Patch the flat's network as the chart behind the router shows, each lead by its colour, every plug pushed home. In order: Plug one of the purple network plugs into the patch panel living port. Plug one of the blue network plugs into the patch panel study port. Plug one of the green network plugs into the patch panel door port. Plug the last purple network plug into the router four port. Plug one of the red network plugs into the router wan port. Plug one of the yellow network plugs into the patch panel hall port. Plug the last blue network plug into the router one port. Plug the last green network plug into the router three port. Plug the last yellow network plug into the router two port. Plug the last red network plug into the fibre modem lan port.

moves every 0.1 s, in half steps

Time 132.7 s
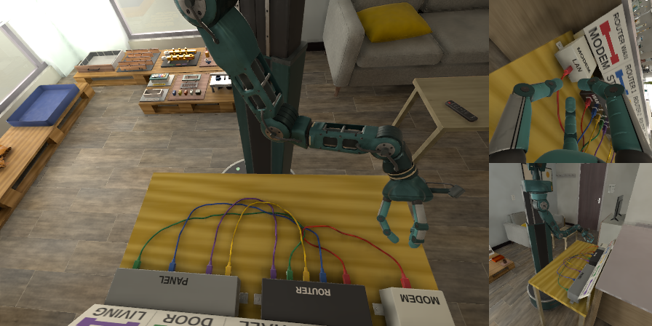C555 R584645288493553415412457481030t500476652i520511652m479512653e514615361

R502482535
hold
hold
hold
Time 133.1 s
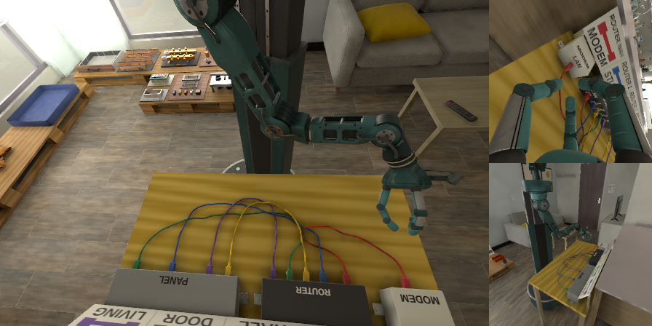C555 R585643292492553415412457482030t500476652i520512652m480512653e513615363

R500498500
hold
hold
hold
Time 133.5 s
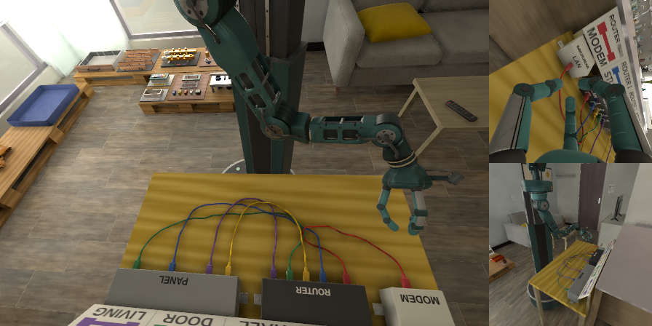C555 R585643292492553415412457482030t500476652i520512652m480512653e513615363

hold
hold
hold
hold
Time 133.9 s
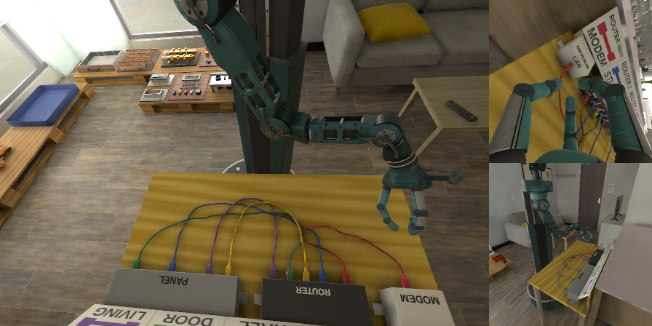C555 R585643292492553415412457482030t500476652i520512652m480512653e513615363

hold
hold
hold
hold
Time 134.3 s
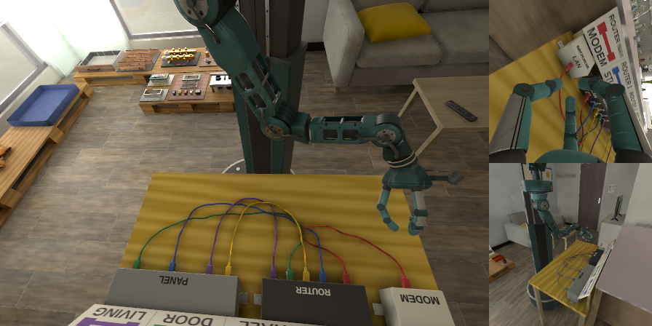C555 R585643292492553415412457482030t500476652i520512652m480512653e513615363

done
